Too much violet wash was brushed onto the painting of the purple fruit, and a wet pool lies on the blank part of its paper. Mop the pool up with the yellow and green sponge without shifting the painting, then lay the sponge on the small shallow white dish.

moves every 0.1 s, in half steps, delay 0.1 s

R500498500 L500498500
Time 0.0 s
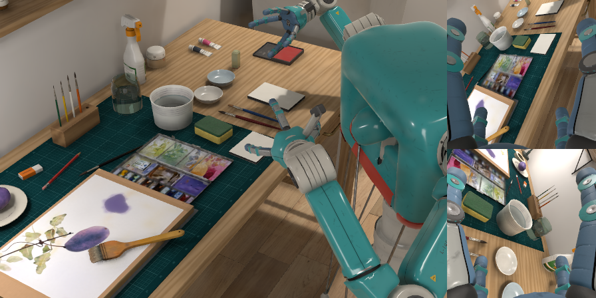C535 R528711689422518441439495579126t500427623i572500623m500572623r428500623e609748683 L523692533486532594595478522126t500573623i573500623m500427623r427500623e568722442

hold
R497498497498498499500
R489500490497498495500
R481502484493496489500e485500506
R475504476490494484500e475502509
R469506469488492480500e470500512
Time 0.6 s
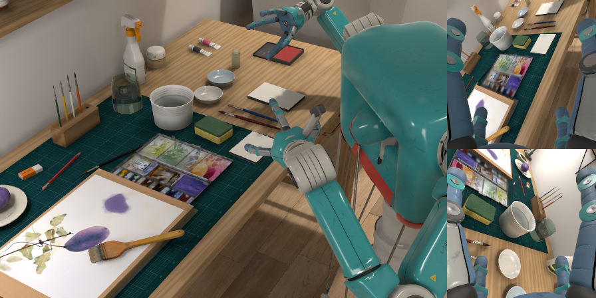C535 R526711687424520439437500578126t500427623i572500623m500572623r428500623e608748684 L523692533486532594595478522126t500573623i573500623m500427623r427500623e568722442

R463508464487492476500e467498515
R459508457488492472500e462498519
R457510449487492468500e458496520
R454510444487492466500e453494519
R455510440490494461500e447490520
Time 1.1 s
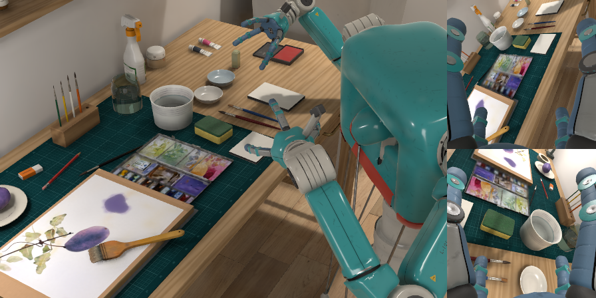C535 R515714676435529430435525572126t500427623i572500623m500572623r428500623e598747688 L523692533486532594595478522126t500573623i573500623m500427623r427500623e568722442

R457512433492496456500e444488521
R458514430494500454500e441484520
R460516430496502454500e439480521
R467516430500506452500e437476519
R471518431505510451500e434474518
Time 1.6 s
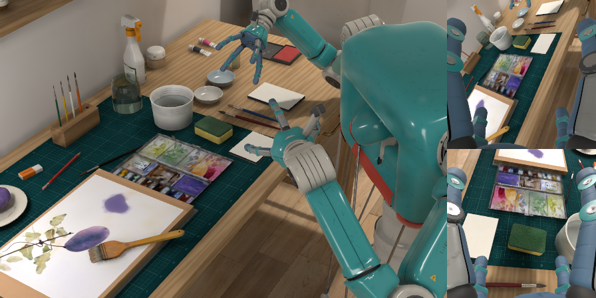C535 R504719657452547426449554567126t500427623i572500623m500572623r428500623e582743694 L523692533486532594595478522126t500573623i573500623m500427623r427500623e568722442

R476520434508516452500e436468517
R479522439510522454500e440464516
R483522446513526455500e440460514
R487524454516530460500e443456513
R490526461519536464500e447454512
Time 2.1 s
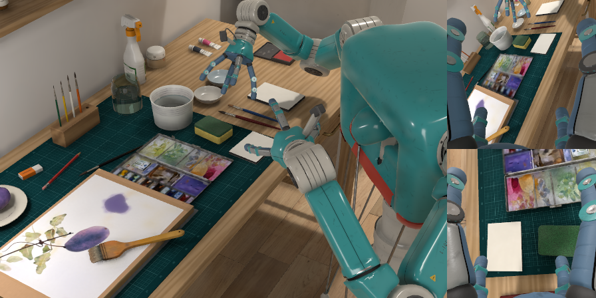C535 R498726640468571437488562577126t500427623i572500623m500572623r428500623e565734698 L523692533486532594595478522126t500573623i573500623m500427623r427500623e568722442

R492524471520540468500e449452512
R493524481520542474500e455452510
R493524489520546480500e461452508
R495520497519548485500e465450507
R495518503518550489500e469448506
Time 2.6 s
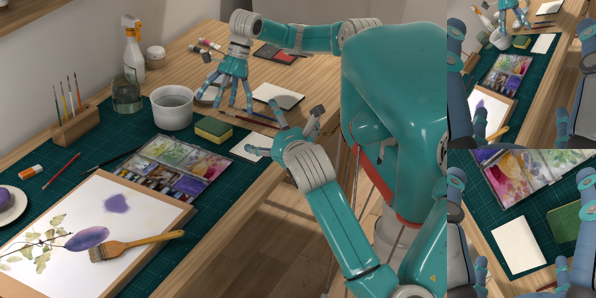C535 R495734634471589464534544583126t500427623i572500623m500572623r428500623e551721701 L523692533486532594595478522126t500573623i573500623m500427623r427500623e568722442

R495518512517548493500e474450505
R496514518516548498500e479452506
R496510522515546502500e480452503
R494508524514544505500e485456504
R497506526510542508500e491460505
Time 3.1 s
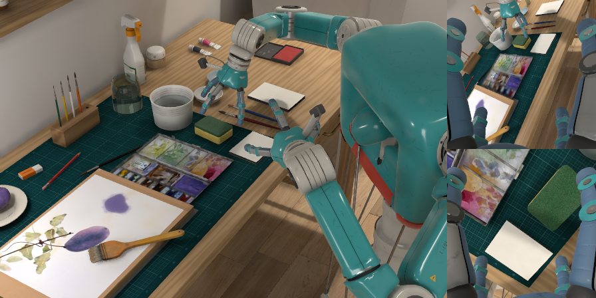C535 R493739638466594493570530565126t500427623i572500623m500572623r428500623e544708703 L523692533486532594595478522126t500573623i573500623m500427623r427500623e568722442

R499504525508538508500e493464504
R499500525506534509500e494466502
R496498524506530509500e497474505
R497498521505526509500e499476504
R501500518504520507500e498480501
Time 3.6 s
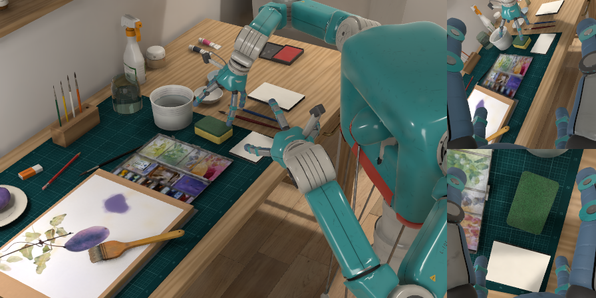C535 R492741645461591514586531540126t500427623i572500623m500572623r428500623e542698704 L523692533486532594595478522126t500573623i573500623m500427623r427500623e568722442

R500498515504516507500e499482502
R501496510502512506500
R500496508
R501498504500502500500
hold
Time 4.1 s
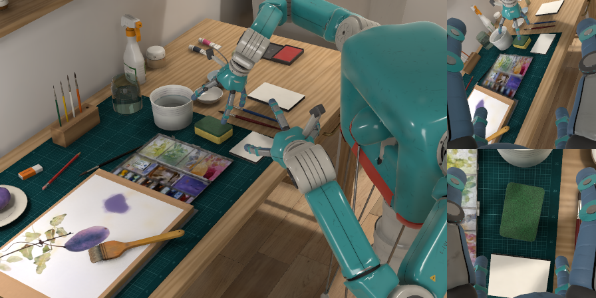C535 R491741649458588521589535528126t500427623i572500623m500572623r428500623e543694704 L523692533486532594595478522126t500573623i573500623m500427623r427500623e568722442

hold
hold
hold
hold
R502496499
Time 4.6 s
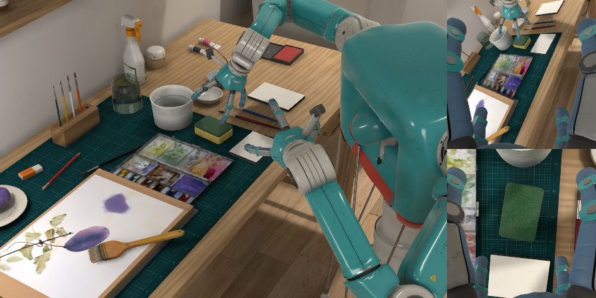C535 R491741649458588521589535528126t500427623i572500623m500572623r428500623e542694704 L523692533486532594595478522126t500573623i573500623m500427623r427500623e568722442

R502494501
hold
hold
hold
R486528504501504504500t500505500i495500500m500495500r505500500
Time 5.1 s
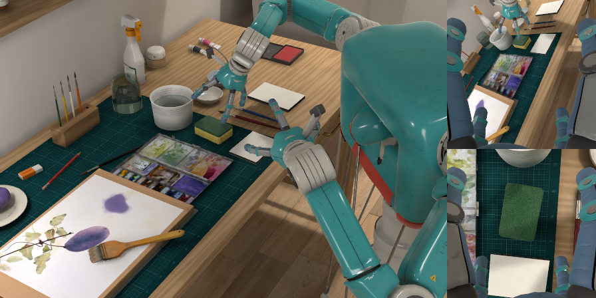C535 R491740649458588521589535528126t500427623i572500623m500572623r428500623e543694704 L523692533486532594595478522126t500573623i573500623m500427623r427500623e568722442

R473558507503508505500
R473568509503506503500t500505500
R479560508501504502500t500503500i497500500m500497500r503500500
R485546506501502502500t500502501i496500501m500496501r504500501
R491532505t500505501i490500502m500490502r510500502
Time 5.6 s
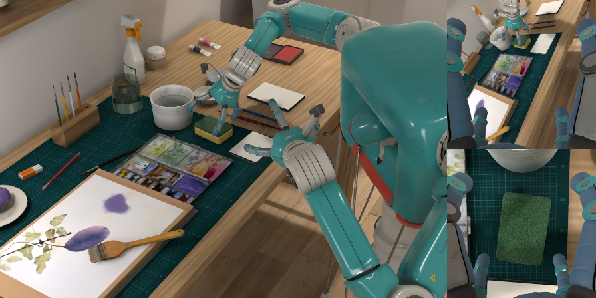C535 R486754651457587524590537525120t500434623i567500623m500567623r433500623e542703702 L523692533486532594595478522126t500573623i573500623m500427623r427500623e568722442

R495518503t500499500i499500500m500499500r501500500
R499508502t500503501i495500501m500495501r505500501
Rt500499499i504500498m500504498r496500498
Rt500502500i498500500m500498500r502500500
Rt500499499i504500499m500504499r496500499
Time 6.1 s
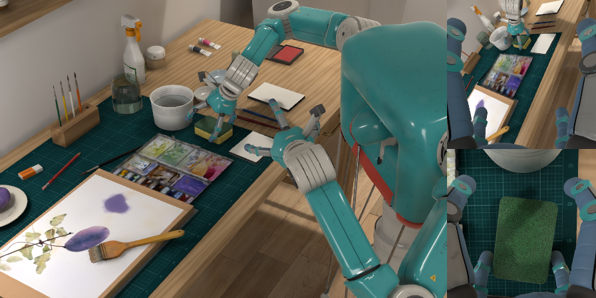C535 R484759652457587525589537525111t500436624i561500625m500561625r439500625e542706702 L523692533486532594595478522126t500573623i573500623m500427623r427500623e568722442

Ri503500499m500503499r497500499
Rt500504499i498500499m500498499r502500499
R500498500t500513499i490500499m500490499r510500499
R500500500t500512500i489500500m500489500r511500500
Rt500509500i488500500m500488500r512500500
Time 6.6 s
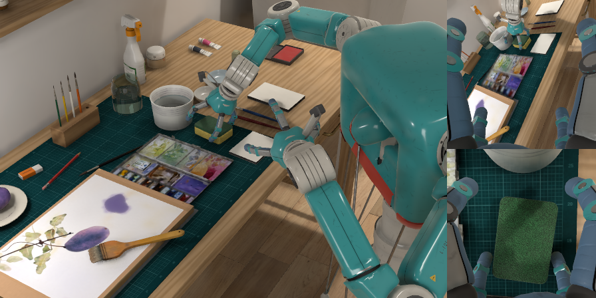C535 R484759652457587525589537525105t500441623i560500623m500560623r440500623e542706702 L523692533486532594595478522126t500573623i573500623m500427623r427500623e568722442

Rt500505500i488500500m500488500r512500500
R502498499i488500500m500488500r512500500
R502500499t500504500i488500500m500488500r512500500
Rt500506500i490500500m500488500r512500500
R501500502t500508500i495500500m500489500r512500500
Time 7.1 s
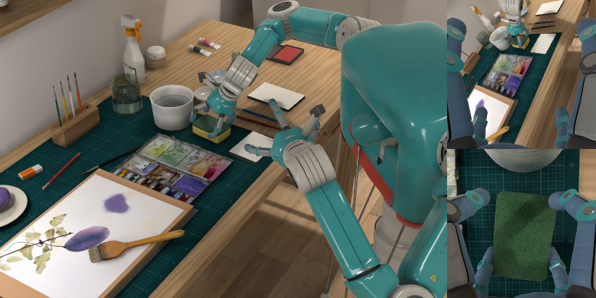C535 R484760652457587525589537525081t500451623i542500623m500546623r453500623e542707702 L523692533486532594595478522126t500573623i573500623m500427623r427500623e568722442

Rt500509500i496500500m500495500r506500500
R502500499t500505500m500495500r500500499
R502500499t500505500m500495499
Rt500504500
R500500500r501500500
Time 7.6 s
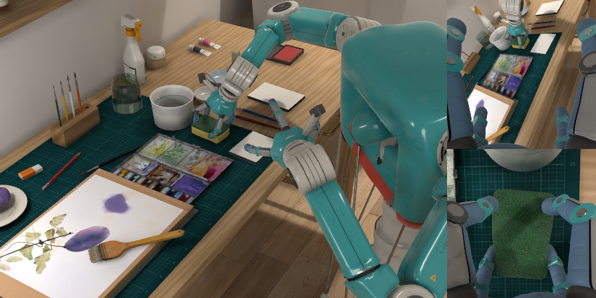C535 R484760652457587525589537525067t500461623i536500623m500542624r455500623e542707702 L523692533486532594595478522126t500573623i573500623m500427623r427500623e568722442

Rm500495500r501500500
R502500499m500495500r501500500
R502500499m500495500r501500500
Rt500502499i497500499m500497499r503500500
Rt500506499i491500498m500492498r510500500
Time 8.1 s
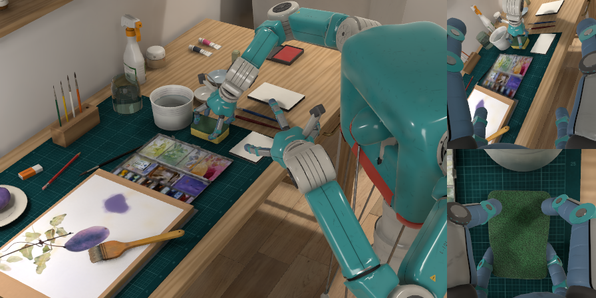C535 R484761652457587525589537525062t500465623i536500623m500540624r452500623e542707701 L523692533486532594595478522126t500573623i573500623m500427623r427500623e568722442

Rt500499500i501500500m500495499r508500500
Rt500498501i502500501m500496500r512500500
Rt500502500i497500500m500495500r505500500
Rt500499500i502500500m500497500r501500500
Rt500503499i495500499m500494499r505500499
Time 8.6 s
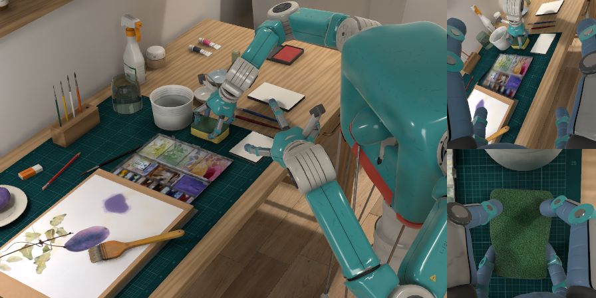C535 R484761652457587525589537525060t500466623i533500623m500539623r456500623e542707701 L523692533486532594595478522126t500573623i573500623m500427623r427500623e568722442

Rt500498500i504500500m500496500r505500500
R499494498r513500500
R494474487500498500500m500495500r514500500
R488450472500496500500m500494499r515500499
R480430458500492500500m500493499r513500499
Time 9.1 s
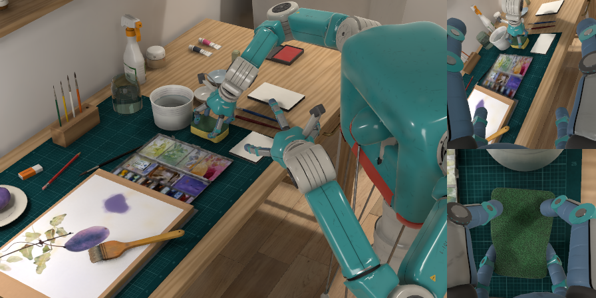C535 R484759651457587525589537525060t500466623i535500623m500539624r459500624e541707701 L523692533486532594595478522126t500573623i573500623m500427623r427500623e568722442

R476420449500488500500t500499500m500492498r512500498
R472420441500484500500m500491498r511500498
R467424439500480500500m500491498
R461432432500474500500m500491498
R458442428500470500500m500491498
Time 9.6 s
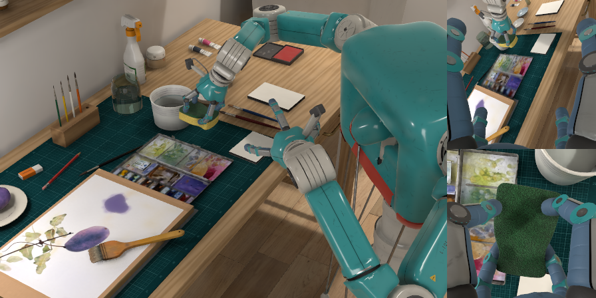C535 R476740636454587519586537536060t500465623i535500623m500538623r465500624e528704692 L523692533486532594595478522126t500573623i573500623m500427623r427500623e568722442

R454458430499466498500m500490499r508500498
R451474433499464498500
R447488435500464500500
R446500438500464500500m500491498r507500498
R443512441499464498500
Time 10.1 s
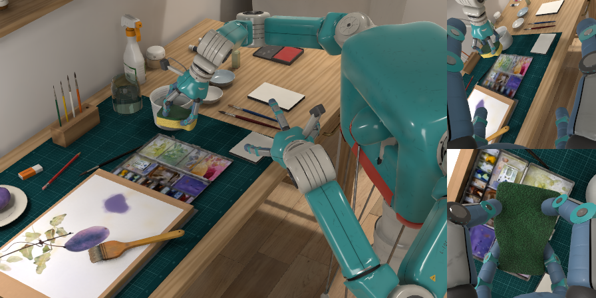C535 R463730617452588504571536561058t500465623i536500623m500536623r466500623e516703679 L523692533486532594595478522126t500573623i573500623m500427623r427500623e568722442

R437522442499464498500r506500498
R433532444498466501500
R431538444498470501500
R433540450500476500500
R443534459500482500500r506500498
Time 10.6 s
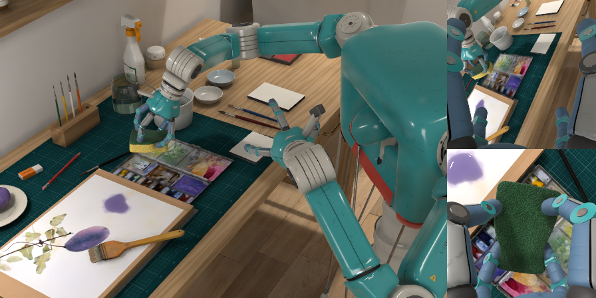C535 R445738600455588488548535580057t500465623i536500623m500535623r466500623e509705665 L523692533486532594595478522126t500573623i573500623m500427623r427500623e568722442

R469518477500490500500r506500498
R492504494r506500499
Rr506500499
hold
Rr506500499
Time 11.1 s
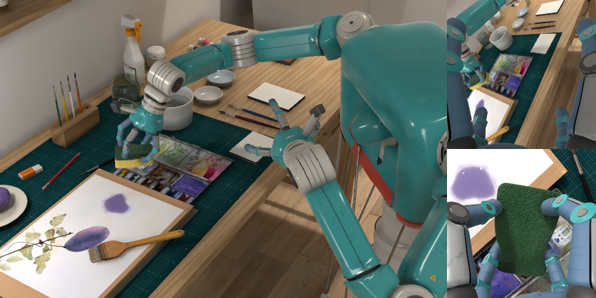C535 R437743595456589485541535584057t500465623i536500623m500535623r465500623e507706657 L523692533486532594595478522126t500573623i573500623m500427623r427500623e568722442

R498500494
R485514469
R472528441
R465538433 L502498499
R469540440r506500499
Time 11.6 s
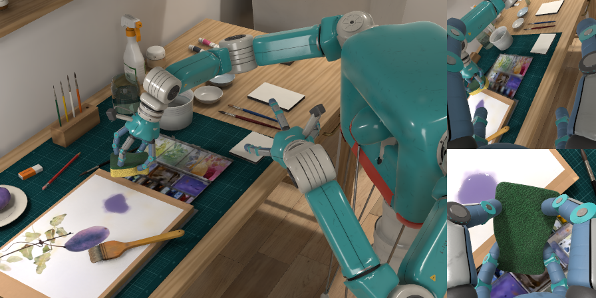C535 R434747588456589485542535584057t500465623i536500623m500535623r465500623e505707650 L523692533486532594595478522126t500573623i573500623m500427623r427500623e568722442

R477536452
R481528462r506500499
R486524471r506500499
R490516478
R492508486r507500500
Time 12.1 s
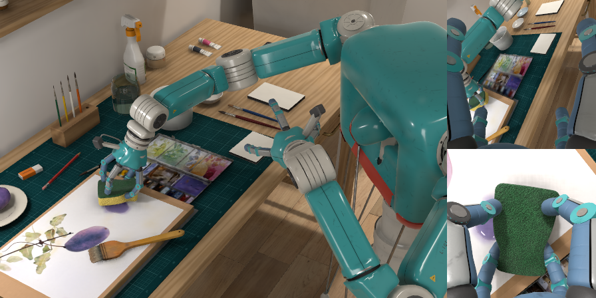C535 R427757576456589485542535584056t500465623i536500623m500535623r464500623e504709632 L523692533486532594595478522126t500573623i573500623m500427623r427500623e568722442

R494504487m500493499
R496502485
R499500480
R501500475i499500501r507500499
R505500472m500493499
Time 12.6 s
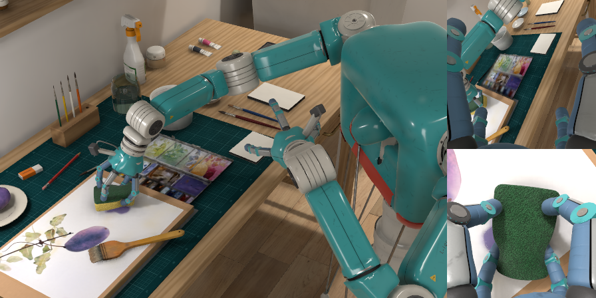C535 R425758571456589485542535584056t500465623i536500623m500535623r465500624e504707626 L523692533486532594595478522126t500573623i573500623m500427623r427500623e568722442

R507500473
R510500475
R511500478498500501500i498500500r506500498
R512500484
R512500491m500494499
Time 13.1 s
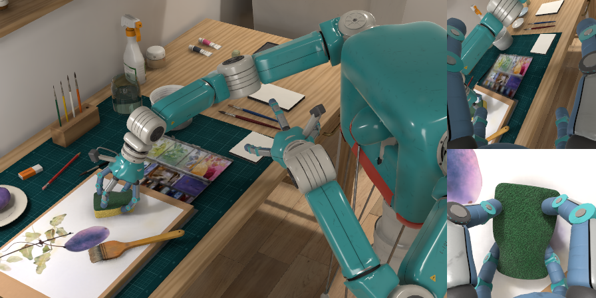C535 R427757565456588485542535584057t500465623i536500624m500535623r465500624e505707620 L523692533486532594595478522126t500573623i573500623m500427623r427500623e568722442

R512500499
R512500507i498500499
R509502516r505500499
R506502523
R503500528
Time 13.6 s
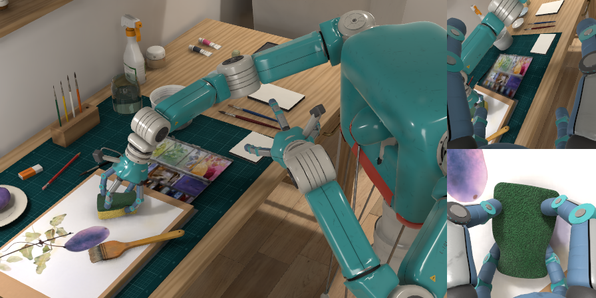C535 R429757565456588484541536584056t500465623i535500623m500534623r465500623e505708624 L523692533486532594595478522126t500573623i573500623m500427623r427500623e568722442

R500500531i499500500
R498502532
R496500530m500495499
R493500527
R491502519
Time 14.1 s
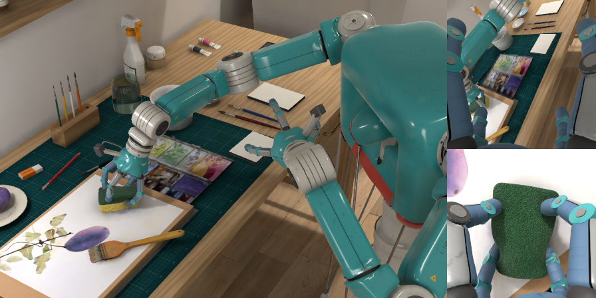C535 R428757571456588484541536584056t500465623i535500623m500534623r464500623e504709630 L523692533486532594595478522126t500573623i573500623m500427623r427500623e568722442

R492498517
R503482526i501500500
R516464543m500496499r507500499
R528448559
R536442571e508496591
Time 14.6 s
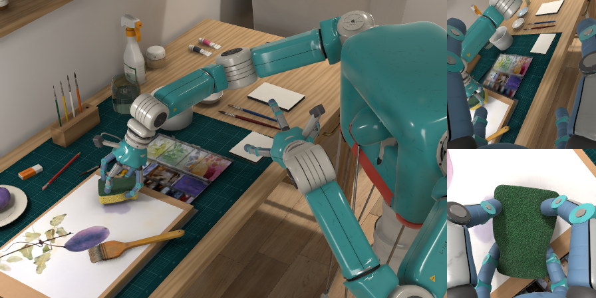C535 R428754578456588484542535584057t500465623i535500623m500535623r464500623e504708637 L523693533486532594595478522126t500573623i573500623m500427623r427500623e568722442

R540448580m500494499r508500499
R539460576
R525476545
R508492514r508500499
Rm500493499
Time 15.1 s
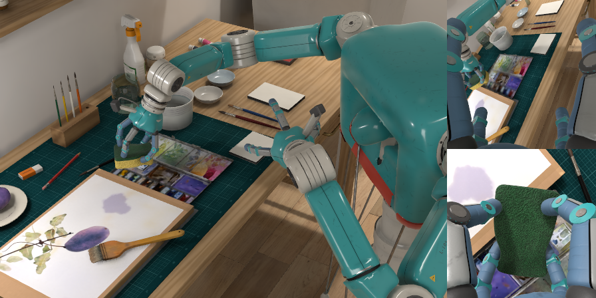C535 R437743596455588484541536584058t500465623i535500623m500536623r464500623e507706658 L523692533486532594595478522126t500573623i573500623m500427623r427500623e568722442

Rr508500499
hold
R506494507
R524488535500506500500m500492499
R542482565501510502500
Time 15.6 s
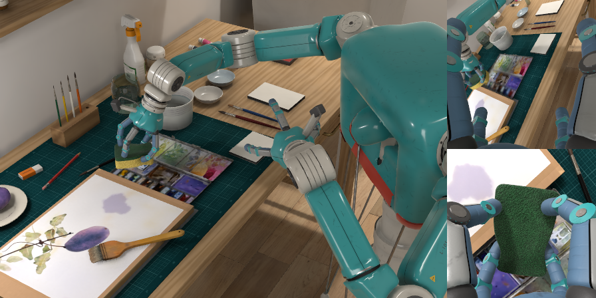C535 R437743596456588484541535584058t500465623i535500623m500536623r465500624e507706659 L523692533486532594595478522126t500573623i573500623m500427623r427500623e568722442

R555478582501514502500r508500498
R559476588500518500500
R559478588500522500500m500493498
R559480588500524500500
R559480588500524500500
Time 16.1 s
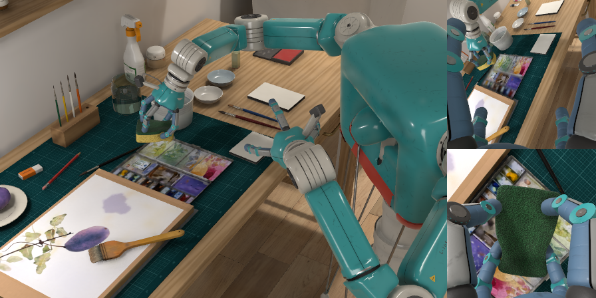C535 R451738618453588491553536577057t500465623i535500623m500535624r465500623e517704680 L523692533486532594595478522126t500573623i573500623m500427623r427500623e568722442

R559480588501524502500
R559482588501524502500
R557484588500526500500
R557486590500526500500
R557488590501524502500r507500498
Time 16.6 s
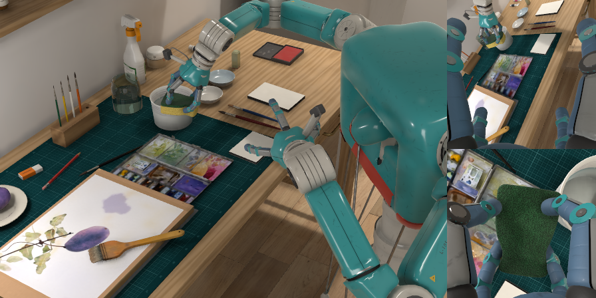C535 R466734642451587503569537562057t500465623i535500623m500535623r465500623e534694699 L523692533486532594595478522126t500573623i573500623m500427623r427500623e568722442

R559488590501520502500
R557490588500518500500
R553492581500516500500
R545494569500512500500
R528494542
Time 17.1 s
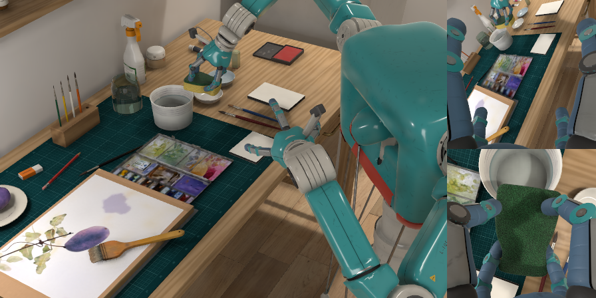C535 R481732666451587512579538548057t500465623i535500623m500535623r465500623e558664707 L523692533486532594595478522126t500573623i573500623m500427623r427500623e568722442

hold
hold
Rr506500499
hold
hold
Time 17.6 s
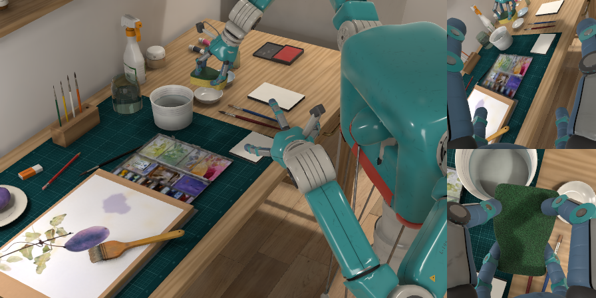C535 R485731671452587513580538547057t500465623i535500623m500535623r465500623e563652703 L523692533486532594595478522126t500573623i573500623m500427623r427500623e568722442

R506514538
R511534572
R508546585
R499556581
R492560570m500494498
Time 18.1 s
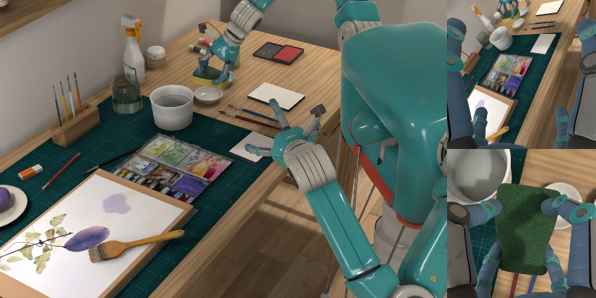C535 R486738683452587513580538547057t500465623i535500623m500535623r465500623e564648701 L523692533486532594595478522126t500573623i573500623m500427623r427500623e568722442

R489560559
R489550544
R490542534
R492530523m500494499
R494520516
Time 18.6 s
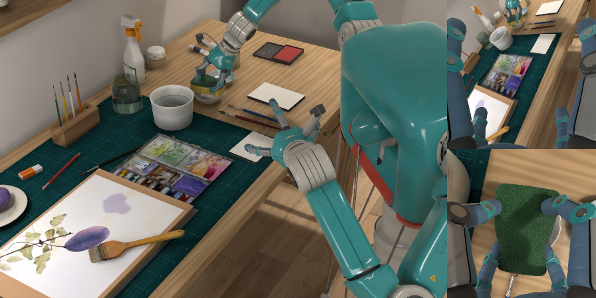C535 R483753698452587513580538547057t500465623i535500623m500535623r465500623e561659706 L523692533486532594595478522126t500573623i573500623m500427623r427500623e568722442

R496510509
hold
Rm500493499
hold
Rt500495500i505500500m500498499r501500499
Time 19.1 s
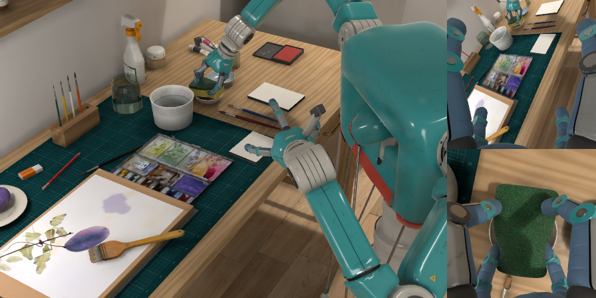C535 R482756700452587513580538547058t500465623i535500623m500536623r465500623e561662707 L523692533486532594595478522126t500573623i573500623m500427623r427500623e568722442

R502496499t500487500i513500500m500508500r491500500
R502494499t500480500i521500500m500520500r480500500
R502492501t500482500i519500500m500523500r478500499
R501490502m500520499r480500499
R500490500r487500498
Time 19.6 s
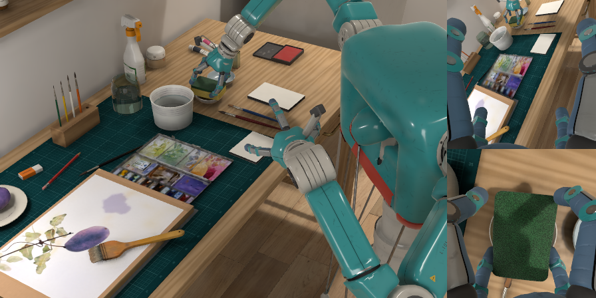C535 R482755700452587513580538547093t500446623i553500624m500552624r448500623e561661706 L523692533486532594595478522126t500573623i573500623m500427623r427500623e568722442

R500486500m500501500r498500500
R502476499m500497500r504500500
R502466499m500496500r505500501
R506452498m500497500
R512440497
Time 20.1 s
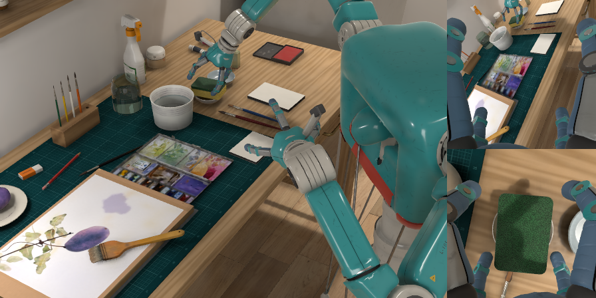C535 R482751700452587513580538547105t500442623i558500623m500560623r440500623e562657705 L523692533486532594595478522126t500573623i573500623m500427623r427500623e568722442

R519426495
R525418493
R529422492
R529436492
R518462497
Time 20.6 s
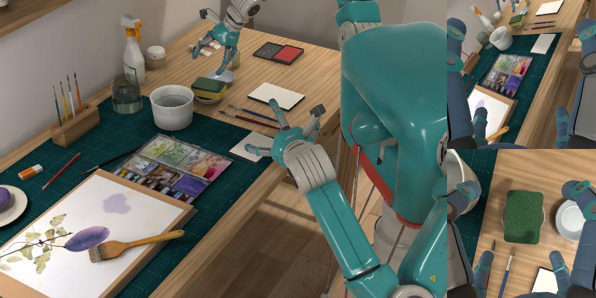C535 R487732699451586513580538547104t500442623i558500623m500559623r441500623e569639695 L523692533486532594595478522126t500573623i573500623m500427623r427500623e568722442

R506486500
hold
hold
hold
hold
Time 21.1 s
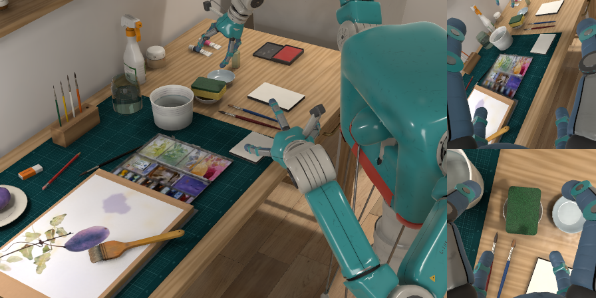C535 R489727698451586513580538547104t500442623i558500623m500559623r441500623e572636693 L523692533486532594595478522126t500573623i573500623m500427623r427500623e568722442

hold
hold
hold
hold
hold
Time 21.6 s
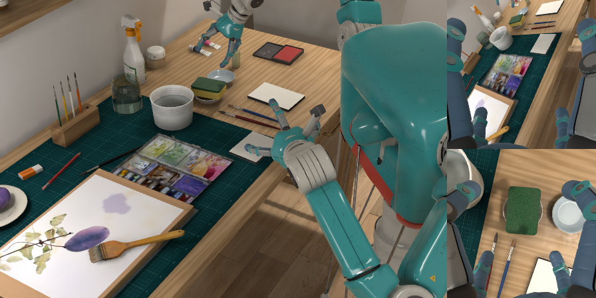C535 R489727698451586513580538547104t500442623i558500623m500559623r441500623e572636693 L523692533486532594595478522126t500573623i573500623m500427623r427500623e568722442

hold
hold
hold
hold
hold
